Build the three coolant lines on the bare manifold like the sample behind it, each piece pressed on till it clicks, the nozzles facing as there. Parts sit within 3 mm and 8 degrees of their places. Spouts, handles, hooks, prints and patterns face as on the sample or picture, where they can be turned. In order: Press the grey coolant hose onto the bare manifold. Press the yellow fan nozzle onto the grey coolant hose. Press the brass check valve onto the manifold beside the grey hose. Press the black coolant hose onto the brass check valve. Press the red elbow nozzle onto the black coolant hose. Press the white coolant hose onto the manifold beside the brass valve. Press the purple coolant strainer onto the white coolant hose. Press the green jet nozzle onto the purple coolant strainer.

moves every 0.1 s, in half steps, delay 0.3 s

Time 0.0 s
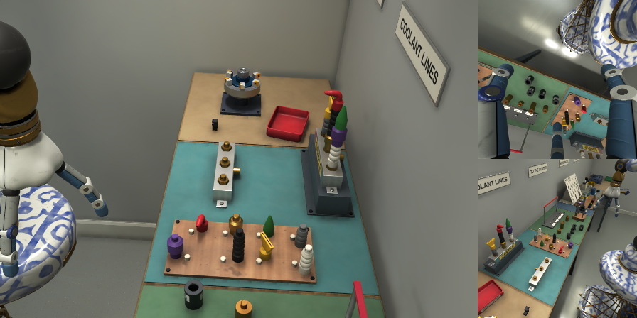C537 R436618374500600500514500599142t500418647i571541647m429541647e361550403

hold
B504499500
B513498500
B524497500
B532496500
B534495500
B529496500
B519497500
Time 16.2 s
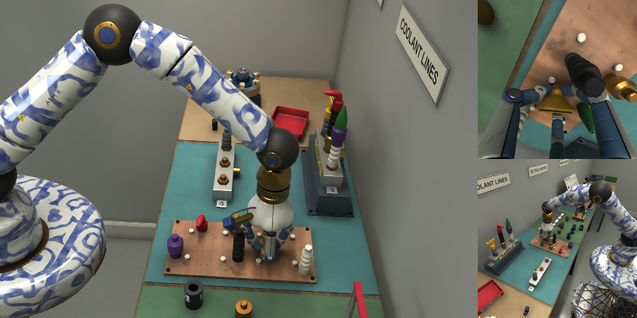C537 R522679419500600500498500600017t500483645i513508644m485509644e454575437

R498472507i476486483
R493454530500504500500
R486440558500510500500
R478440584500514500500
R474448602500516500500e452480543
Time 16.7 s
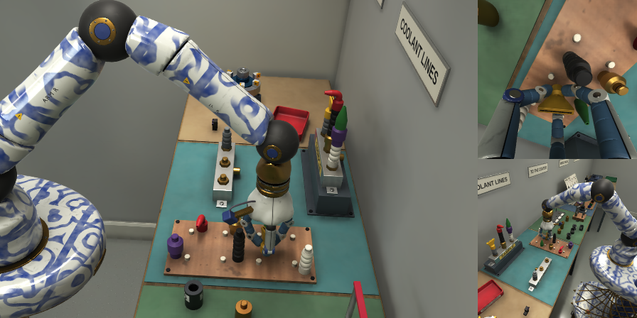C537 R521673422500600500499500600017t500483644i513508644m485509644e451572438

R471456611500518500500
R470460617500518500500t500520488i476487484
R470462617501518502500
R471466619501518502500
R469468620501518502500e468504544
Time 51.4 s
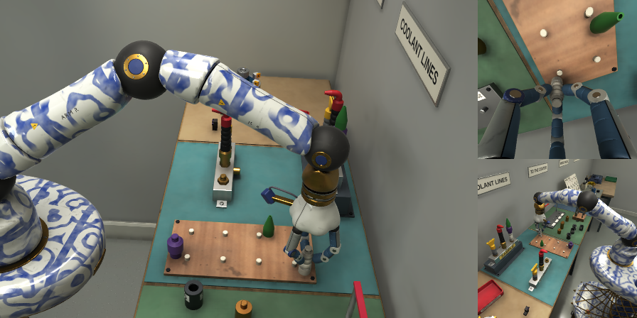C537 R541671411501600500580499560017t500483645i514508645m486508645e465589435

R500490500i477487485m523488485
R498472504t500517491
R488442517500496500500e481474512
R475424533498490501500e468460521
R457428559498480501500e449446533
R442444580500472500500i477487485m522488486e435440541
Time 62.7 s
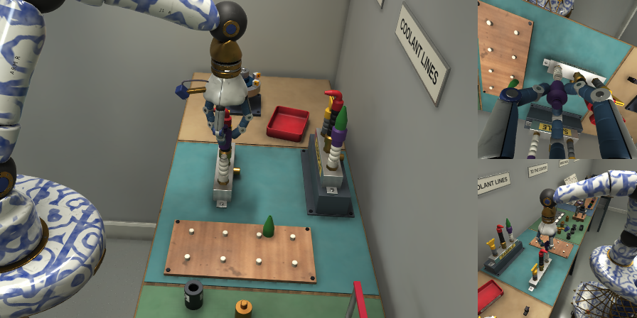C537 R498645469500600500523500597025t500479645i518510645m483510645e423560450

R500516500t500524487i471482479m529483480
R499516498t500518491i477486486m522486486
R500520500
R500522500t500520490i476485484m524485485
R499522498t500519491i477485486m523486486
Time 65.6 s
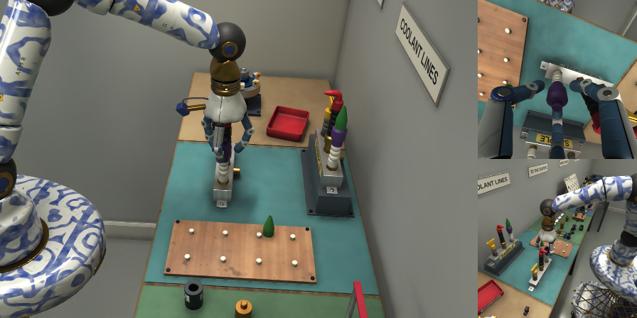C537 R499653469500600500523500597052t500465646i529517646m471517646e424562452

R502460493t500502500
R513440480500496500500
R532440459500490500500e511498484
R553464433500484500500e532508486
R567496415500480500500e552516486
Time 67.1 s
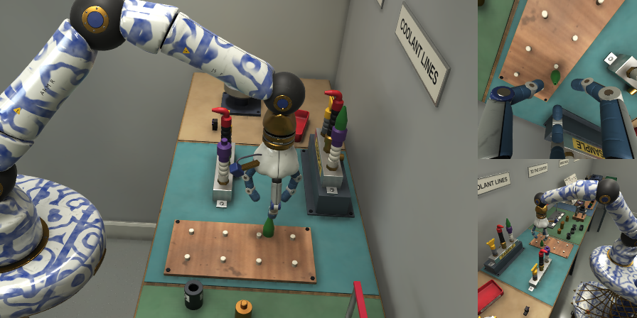C537 R524664436500600500497500600051t500467646i529517646m471517646e448573444

R500504500
hold
hold
hold
R500520497t500504500i496498500m504497500
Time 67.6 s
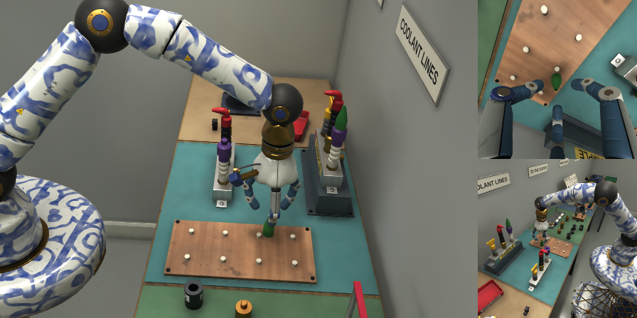C537 R524667436500600500497500600051t500467646i529517646m471517646e449574445

R501540494t500510500i491495500m509495500
R502550496t500511500i490494500m510494500
R500546497t500511500i490494500m510494500
R498532501t500506498i491495497m509495497
R499518498t500501500i499500500m501499500
R500508500t500502500i496498499m503498499
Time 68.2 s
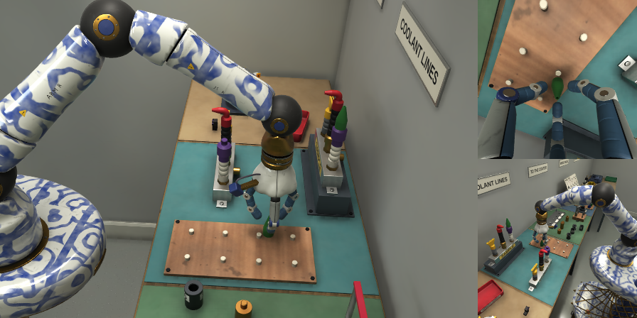C537 R524675435500600500497500600031t500477646i521512647m480512647e452577445

R500504500t500510496i487493494m513493494
Rt500519490i476486485m523487485
Rt500520489i475486483m525486483
R500496500t500516492i479488487m521488487
R500484500i480489488m519489488
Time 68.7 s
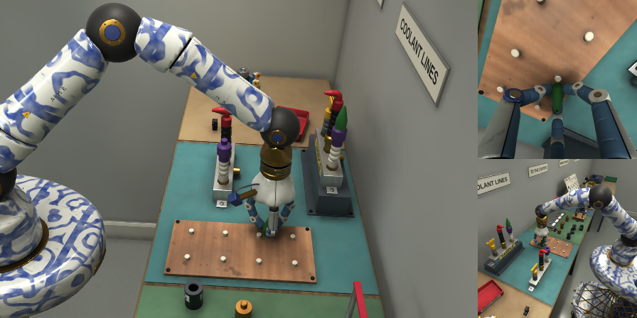C537 R524678435500600500497500600018t500483645i515508645m486508645e453578445

R500466500t500515493m519489489
R495440506t500514493i481489488m518490489e477478502
R488418517i481489489e465468503
R473406535i482490489e454460505
R463404547t500513494i482490490m517490490e444458505
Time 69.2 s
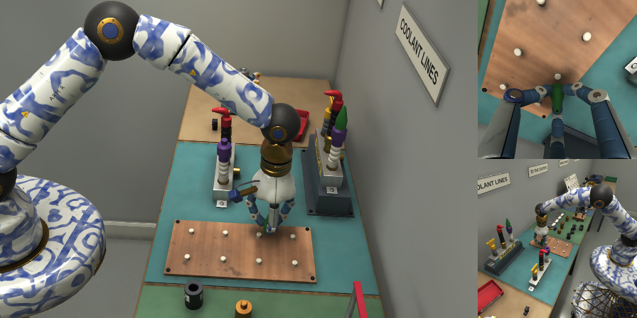C537 R524673435500600500497500600018t500483645i515508645m486508645e450575445

R454410562e438458507
R446418572i483490490e438462507
R442426576e439466505
R441430579501500502500t500513494m516491491e442472503
R444436576i484491491
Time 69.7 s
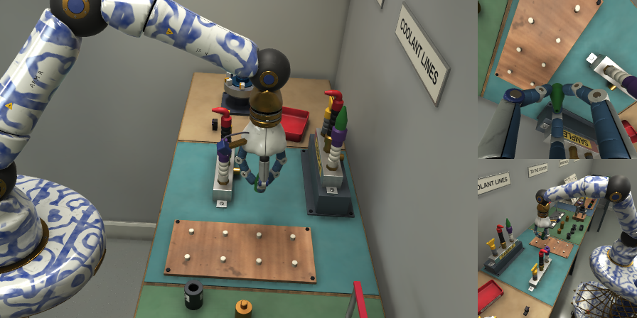C537 R514648449501600500497500600018t500483645i515508645m486508645e435564446

R450446567t500512494
R463466550
R475484531m515492491
R491498514
R496506505
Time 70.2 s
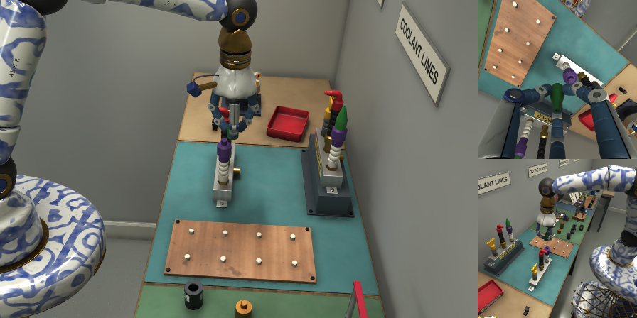C537 R501633466501600500497500600018t500483645i515508645m486508645e422558446

hold
hold
hold
R500518500t500520489i475486483m524486484
R500534500t500526484i468482474m531482475
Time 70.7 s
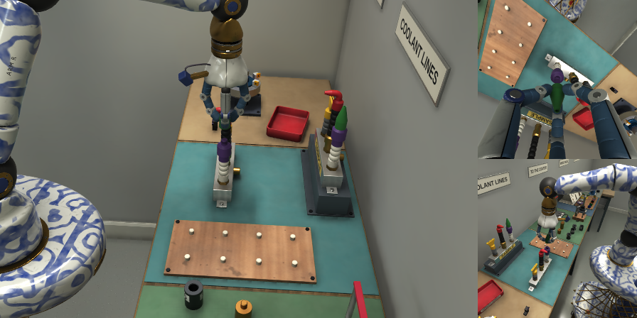C537 R498633469500600500497500600018t500483645i515508645m486508645e421558446

R500536500
R499530498t500526484m531482475
R499522498
R500516500
R500514500
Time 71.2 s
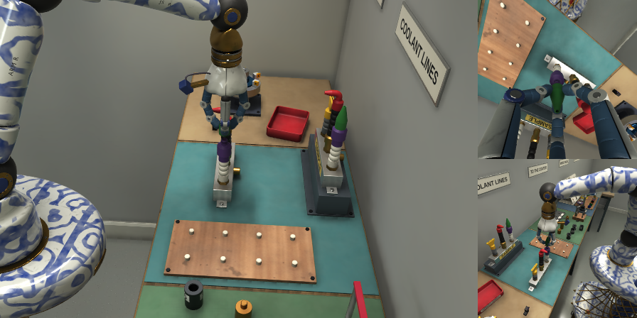C537 R498639469500600500497500600017t500483645i515508645m486508645e422559447

R500518500
R500524500
R500528500
R498530501
R498530501
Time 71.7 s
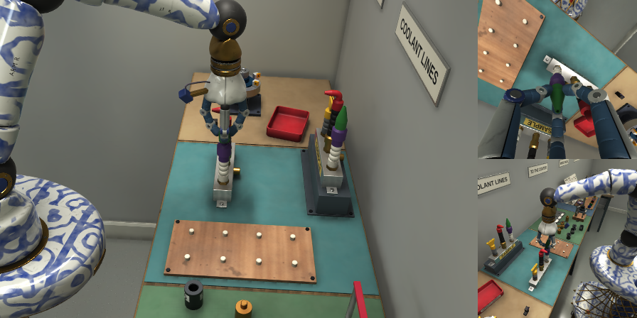C537 R499644469500600500497500600017t500484645i514508645m486508644e423559448

R498530501e502508513
hold
hold
hold
R501510502
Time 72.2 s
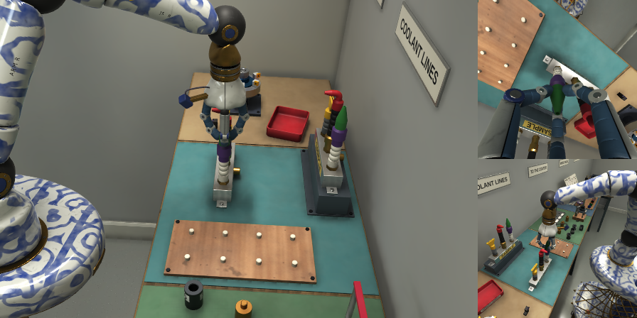C537 R499645469501600500497500600016t500484644i514509644m486508644e423559449

R501496502
R500494500
hold
hold
R500500500t500520489i475485483m525486483
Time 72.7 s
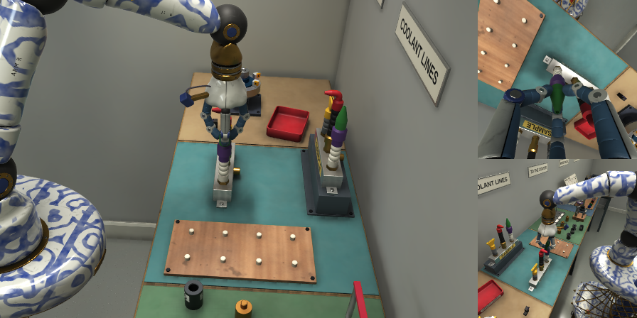C537 R499644469500600500497500600017t500484645i514509644m486508644e423560449

R500504500t500507497i491495496m509495496
Rt500499500i500500501m500500501
Rt500499500i501500500m499500500
Rt500499500i501501500m499501500
Rt500498499i501501499m498501499
Rt500494500i505503500m494503500
Rt500485501i513507501m487508501
Rt500487502
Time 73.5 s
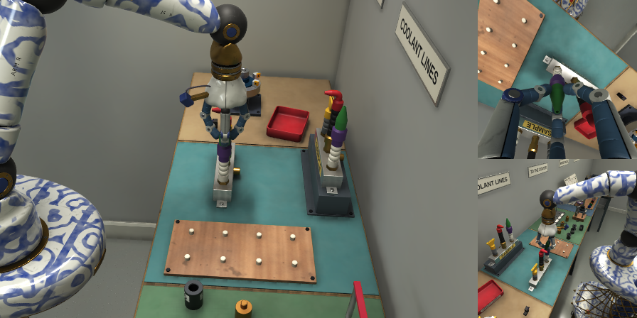C537 R499645469500600500497500600022t500481645i517510645m484509645e423560449

Rt500492501i508504501m493505501
hold
R500488500
R500474500
R500454500
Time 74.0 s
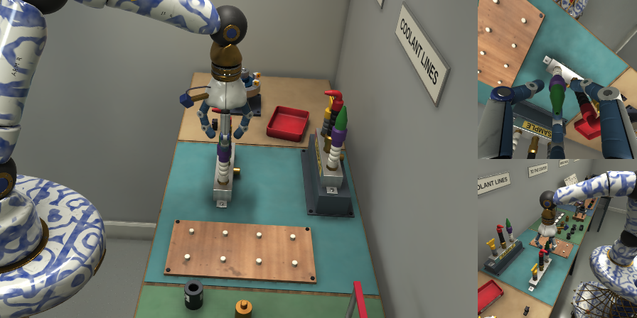C537 R499645469500600500497500600050t500467646i529516646m472517646e423560449

R499436498
R488422494
R472420489
R449436478
R429458468
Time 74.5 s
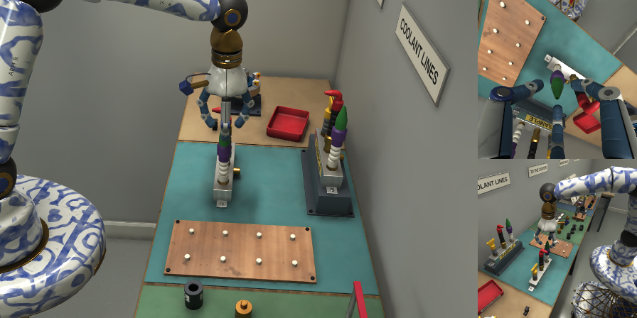C537 R498632468500600500497500600050t500467646i529516646m472517646e421557445

R426476468
R435486473
R454494482
R472496489
R488498494
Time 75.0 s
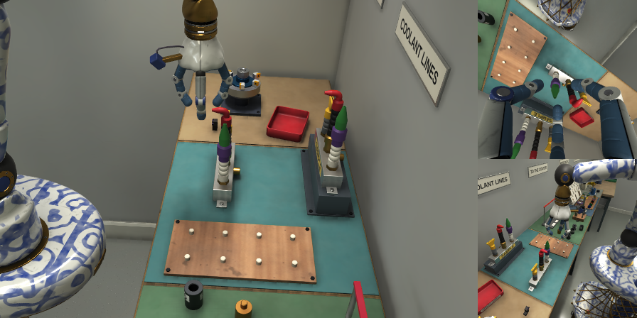C537 R482621462501600500497500600050t500467646i529516646m472517646e408549429

hold
R500500500
hold
hold
hold
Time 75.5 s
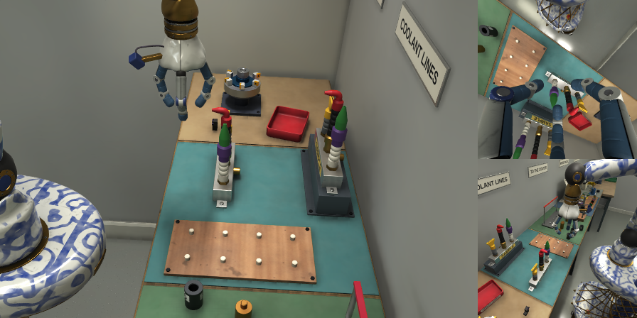C537 R478620460500600500497500600050t500467646i529516646m472517646e405548425

hold
hold
hold
hold
hold
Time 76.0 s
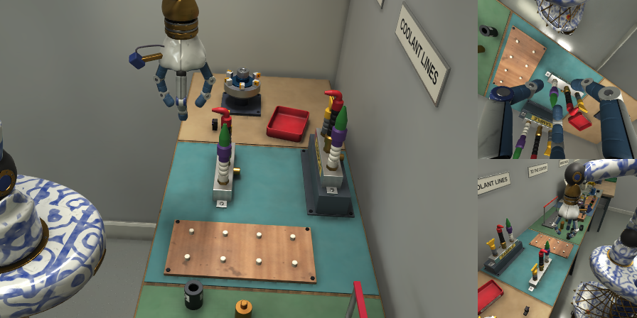C537 R478620460500600500497500600050t500467646i529516646m472517646e406548425

hold
hold
hold
hold
hold
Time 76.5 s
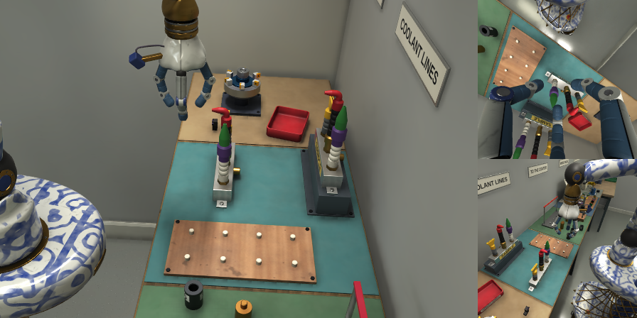C537 R478620460500600500497500600050t500467646i529516646m472517646e406548425

done
